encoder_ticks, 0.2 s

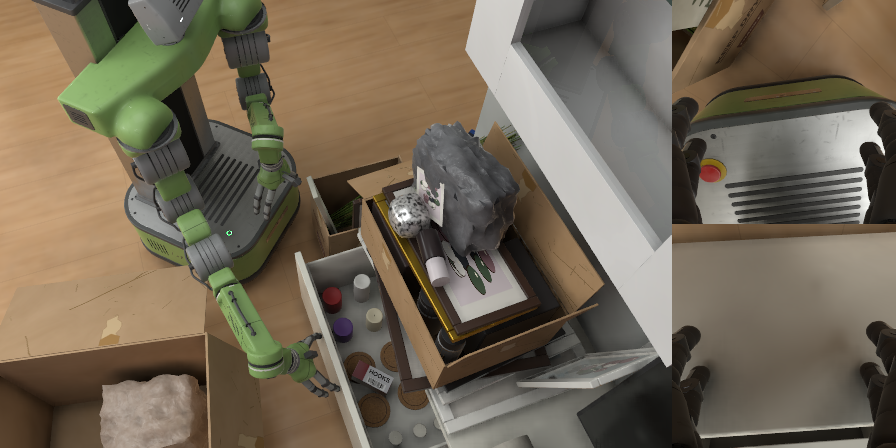R joints 33 6 53 40 69 -116 -125, 572 -368 268, 33 39 -86, -71 71 5, 126, tips 18 -72 147, 18 72 147, -18 73 147, -18 -72 146. L joints -49 -60 88 92 107 163 -123, 248 0 347, 3 -3 -100, -16 -99 3, 126, tips 18 74 147, 18 -74 147, -18 -74 147, -18 74 147. Torso joints 105. Camera 830 -765 1806, -23 45 -86, 90 44 -1
2427,2120,2652,2506,2838,726,626,126,18,-72,147,18,72,147,-18,73,147,-18,-72,146,1486,1370,3048,3096,3264,3902,651,126,18,74,147,18,-74,147,-18,-74,147,-18,74,147,105

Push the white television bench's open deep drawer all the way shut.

2400,2126,2606,2523,2861,830,574,126,18,-72,147,18,72,147,-18,72,147,-18,-72,147,1486,1370,3050,3094,3264,3903,650,126,18,74,147,18,-74,147,-18,-74,147,-18,74,147,105
